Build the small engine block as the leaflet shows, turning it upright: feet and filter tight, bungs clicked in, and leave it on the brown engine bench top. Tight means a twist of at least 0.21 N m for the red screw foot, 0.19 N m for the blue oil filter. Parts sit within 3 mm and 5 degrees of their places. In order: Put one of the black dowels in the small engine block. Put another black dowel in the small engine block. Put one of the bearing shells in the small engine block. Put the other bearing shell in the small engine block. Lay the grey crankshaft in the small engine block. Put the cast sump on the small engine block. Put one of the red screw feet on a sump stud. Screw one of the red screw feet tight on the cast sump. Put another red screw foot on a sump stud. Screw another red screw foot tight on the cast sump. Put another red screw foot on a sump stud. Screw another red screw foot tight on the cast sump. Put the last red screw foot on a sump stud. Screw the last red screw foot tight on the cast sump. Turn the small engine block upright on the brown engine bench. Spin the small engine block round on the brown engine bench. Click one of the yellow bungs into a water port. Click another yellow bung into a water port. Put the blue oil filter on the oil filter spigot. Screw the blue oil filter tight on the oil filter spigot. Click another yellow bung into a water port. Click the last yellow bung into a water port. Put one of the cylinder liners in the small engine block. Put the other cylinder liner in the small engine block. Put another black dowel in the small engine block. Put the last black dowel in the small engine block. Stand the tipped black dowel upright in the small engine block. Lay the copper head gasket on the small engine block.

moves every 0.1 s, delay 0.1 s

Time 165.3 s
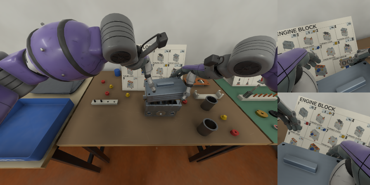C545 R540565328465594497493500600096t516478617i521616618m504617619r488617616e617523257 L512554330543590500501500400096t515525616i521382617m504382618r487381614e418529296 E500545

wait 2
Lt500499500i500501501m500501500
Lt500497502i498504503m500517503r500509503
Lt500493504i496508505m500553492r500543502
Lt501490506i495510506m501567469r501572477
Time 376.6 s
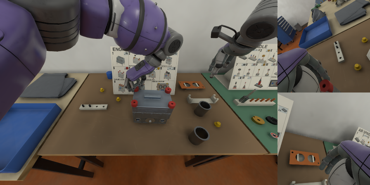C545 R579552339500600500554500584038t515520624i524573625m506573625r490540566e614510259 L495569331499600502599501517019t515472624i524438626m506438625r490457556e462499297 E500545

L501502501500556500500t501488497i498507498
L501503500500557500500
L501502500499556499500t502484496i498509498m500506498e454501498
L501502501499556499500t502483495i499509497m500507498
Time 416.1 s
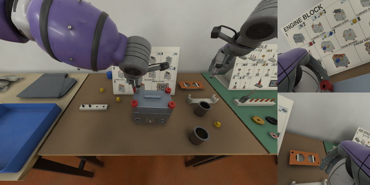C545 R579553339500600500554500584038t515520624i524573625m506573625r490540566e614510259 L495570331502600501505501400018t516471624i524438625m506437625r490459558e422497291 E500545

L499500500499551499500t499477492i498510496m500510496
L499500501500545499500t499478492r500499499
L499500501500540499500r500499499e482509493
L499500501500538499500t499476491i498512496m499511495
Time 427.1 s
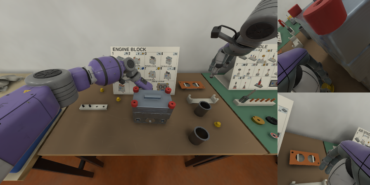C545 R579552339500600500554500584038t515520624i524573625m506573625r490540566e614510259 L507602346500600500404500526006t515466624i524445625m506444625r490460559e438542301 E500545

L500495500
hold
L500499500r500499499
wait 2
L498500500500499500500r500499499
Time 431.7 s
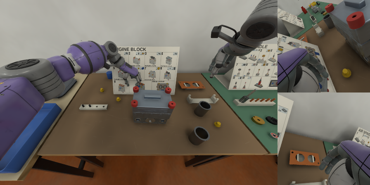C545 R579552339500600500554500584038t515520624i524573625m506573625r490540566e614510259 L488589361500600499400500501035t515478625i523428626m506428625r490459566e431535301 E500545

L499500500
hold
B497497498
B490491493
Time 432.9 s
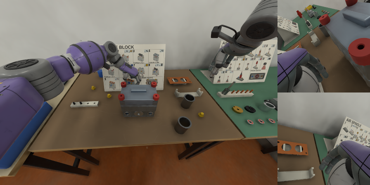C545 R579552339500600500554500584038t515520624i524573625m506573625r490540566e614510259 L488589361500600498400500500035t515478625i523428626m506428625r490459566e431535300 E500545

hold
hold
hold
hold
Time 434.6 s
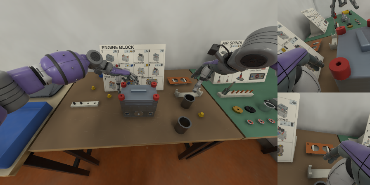C545 R562566336472596506538506592096t515487623i523606624m507606625r490540566e618518254 L483587351527595482412517455096t515512623i524394624m506393626r490459566e408538290 E500545

R480519496503494511500 L492506488492484492500
R480518496503494511500 L492506488492485492500
R480519496503494511500 L492507488492484492500
R480518496504494511500 L492506488492484492500
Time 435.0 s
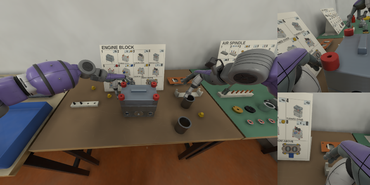C545 R553574334457590507529507595096t515487623i523606624m507606625r490540566e619522252 L480589346542588480428520434096t515512623i524394624m506393626r490459566e398540283 E500545

R480518496504494511500 L492506487492484492500
R480518497503494511500 L493506487492485492500
R480519497503494511500e498506505 L493506487492485492500e486495485
R480519496503494511500 L493506488492484492500
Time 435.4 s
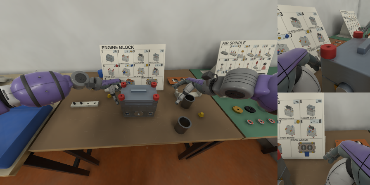C545 R543582333441580506518506598096t515487623i523606624m507606625r490540566e619527253 L477592340559579482450518415096t515512623i524394624m506393626r490459566e389540273 E500545

R480519496503494511500 L492506488492484492500
R480519496503495511500 L493506487492485492500
R480518497503494511500 L493506487492484492500
R481518497503494510500 L494506487492484492500
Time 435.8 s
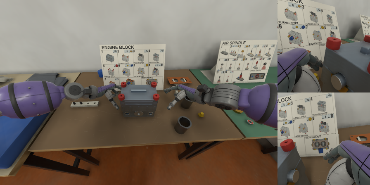C545 R535589331430571504510504599096t515487623i523606624m507606625r490540566e618531256 L475593336570571487470512405096t515512623i524394624m506393626r490459566e386538269 E500545

R483516497503495509500 L494506487492485492500
R487513497502496508500 L494505488493487493500
R491509498501498505500 L495505491494489495500
R494504499501499503500 L497504494496493497500
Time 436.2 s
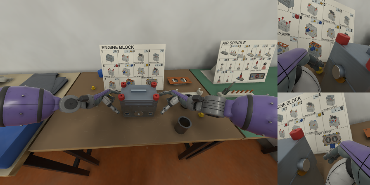C545 R527595329421561501501501600096t515487623i523606624m507606625r490540566e616539258 L473595331579561497493504400096t515512623i524394624m506393626r490459566e385528269 E500545

R497502500
hold
hold
L500500500
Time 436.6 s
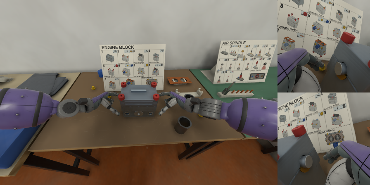C545 R525596329419559500500500600096t515487623i523606624m507606625r490540566e615542258 L472596329581559500500500400096t515512623i524394624m506393626r490459566e385526269 E500545

hold
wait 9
R498502500 L502502500e500504500
R495504500 L506504500e502506503
R489508500 L511508500e506508508
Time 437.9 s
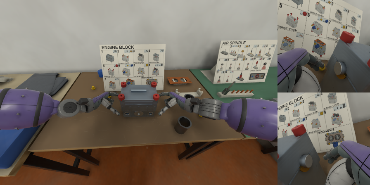C545 R525597329419559500500500600096t515487623i523606624m507606625r490540566e615542258 L472597329581559500499500400096t515512623i524394624m506393626r490459566e385526269 E500545

R485511500 L515510501
R483512501 L517513500
R483512500 L517512500
R487509500 L513509500
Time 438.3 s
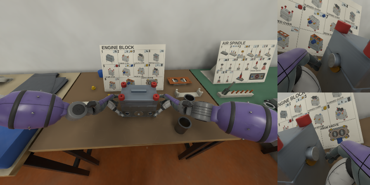C545 R519601329419559500500500600096t515487623i523606624m507606625r490540566e613548260 L479602329581559499499500400096t515512623i523394624m506393626r490459566e389530274 E500545

R492506500 L509506500i501501500
R496502500i501499500
Li502502501
R499500499t501501501
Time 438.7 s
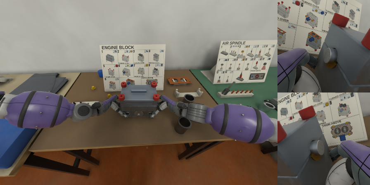C545 R516604330419559500501500600096t515487622i523606624m507606625r490540566e610552261 L481604330581558500500500400096t515512623i523394624m506393626r490459566e392531277 E500545

Ri501500500
hold
Rt500504502i501496502m500499500 Lt500494502m500502500
Rt500506501i500491501m500495500 Lt500490501i500501500m500505499
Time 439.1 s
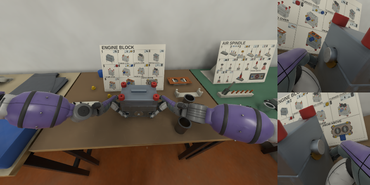C545 R516604329419559500501500600096t516488623i524606624m507606625r490540566e610553261 L481604330581558500500500400096t515512623i524394624m506393626r490459566e392531277 E500545

Ri500496501 Lt500491501
Rt499506500m500495500 Lt500499500m500505500
Rt499506500m500495500 Lm500506500
Rt499506500m500495500 Li501500500m500506500
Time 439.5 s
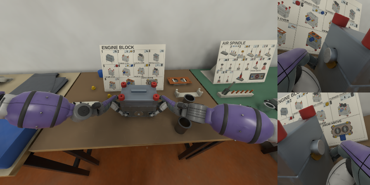C545 R516604329419559500501500600089t515497624i523602625m507600625r490540566e610553261 L481604330581558500500500400095t515507624i523394624m506400625r490459566e392531277 E500545

Rt500506500m500495500 Lm500505500
Rt500501500m500495500 Lm500506500
Rt500505501i501496501m500499500 Lm500506500
Rt501520500i500489502m500491500r500500498 Lm500501500
Rt502536497i500482503m499484499r500500497 Lt500485502i500507502m500505500
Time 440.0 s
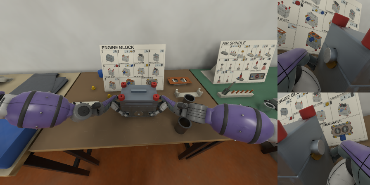C545 R516604329419559500501500600084t515500624i523601625m507596625r490540566e610553261 L481604330581558500500500400093t515508624i523394624m506406625r490459566e392531277 E500545

Rt502543494i499479503m499479498 Lt501469502i500515504m500512499r500500497
Rr500500497 Lt502456499i500522505m500521498
R500495500t503542493i500480501m499478497r500500497 L503495497i500522505r500500497
R501488500m498480497 L503489498r500500497
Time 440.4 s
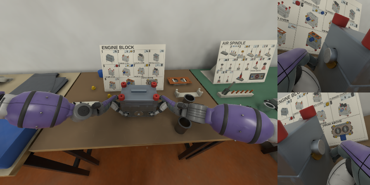C545 R515603329419559500500500600078t514503624i522598626m508593625r490540562e610552261 L481603330581558500500500400083t514501625i522397625m507409625r490459563e392531277 E500545

R501482500m498482498r500500497 L502483498i501520504
R501477501 L502478498t505461498r500500497
R501473500501500500500t507541494i502481502r500501497 L501474499500500501500
R500472498498499500500 L498469499498500502500t508462499m498516497r500499497
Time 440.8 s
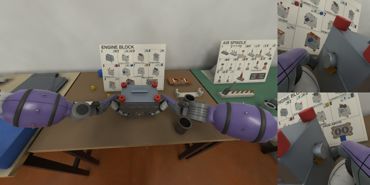C545 R516601329419559500501502600076t506504624i520596625m508593626r490540559e611550261 L482600329582558499500498400080t508500624i520400626m508410626r490459560e391528276 E500545

R501468496493499499500e505460510 L497470498494500502500
R501469494488500499500t514540495r500501498 L497474497490500501500
R501477493485500499500 L498479496487500501500r500499498
R501483493484500499500 L498483495485500501500
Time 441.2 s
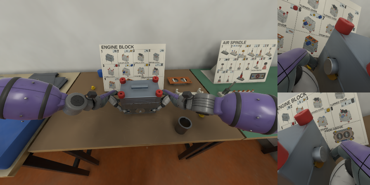C545 R516591328418556494501511599075t502506623i521597625m508593626r490541557e613539263 L482591327582557493499488401078t506499624i520403627m508409626r490458557e391518275 E500545

R501486494485500499500 L498487495485499501500
R501488494485500499500 L498490496485499501500
R501489495487500499500 L498492497488500500500
R501489496490500499500e499493501 L498492498491500500500
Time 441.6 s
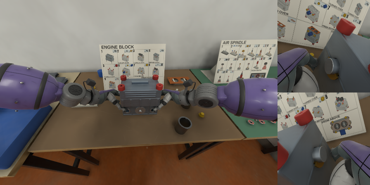C545 R516588324417551480500537593075t502506623i520598625m508594626r490542556e610525269 L482588324583551478498462408078t505499624i520402627m507409626r490458556e394510276 E500545

R501490496492500499500 L499491496493499500500
R502491496491501500500 L498491496492498502500e505486500
R502490495488501501500 L498492495489498502500e498497497
R502490495487502500500 L498492495488498501500e494504495
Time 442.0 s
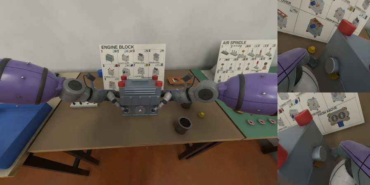C545 R515587323416547473500549587075t502507623i520599625m508594626r490542556e610526269 L482587323584546472498450413078t506498624i520401626m507409626r490458556e394509276 E500545

R502489496486502500500 L498492496487497500500e495504496
R502490496486502501500 L498491496486497499500
R502489495486503501500 L498491496486496499500
R502489495487504501500 L498491496487496499500e499501499
